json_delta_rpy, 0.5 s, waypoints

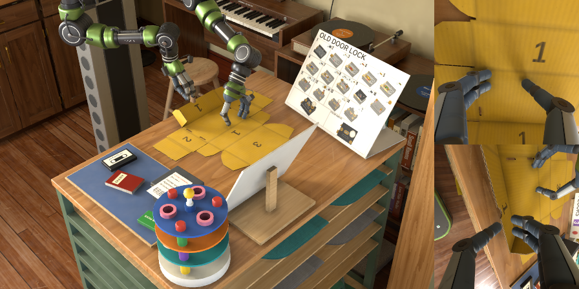R 417 -23 75, 55 3 -84, 83 -10 54, 16, tips 0 -17 145, 12 16 147, -12 16 146. L 591 49 18, 1 0 -100, 0 -100 0, 50, tips 0 34 145, 12 -33 146, -12 -34 145. Base. Camera 1784 -1126 1160, -59 54 -60, 69 72 -4

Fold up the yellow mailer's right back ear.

{"right": {"position": {"x": 49.4, "y": -57.0, "z": 45.0}, "rotation": {"roll": 16.9, "pitch": 15.7, "yaw": -29.7}, "thumb": {"thumb_x": 0.0, "thumb_y": -0.1, "thumb_z": 0.0}, "index": {"index_x": 0.0, "index_y": -0.6, "index_z": 0.0}, "middle": {"middle_x": 0.0, "middle_y": 0.1, "middle_z": 0.0}}, "left": {"position": {"x": -3.7, "y": 1.6, "z": -14.5}, "rotation": {"roll": 0.2, "pitch": 0.4, "yaw": -0.1}, "grip": 0.28, "thumb": {"thumb_x": 0.0, "thumb_y": -6.9, "thumb_z": -0.1}, "index": {"index_x": 0.0, "index_y": 4.9, "index_z": 0.1}, "middle": {"middle_x": 0.0, "middle_y": 4.9, "middle_z": 0.1}}}
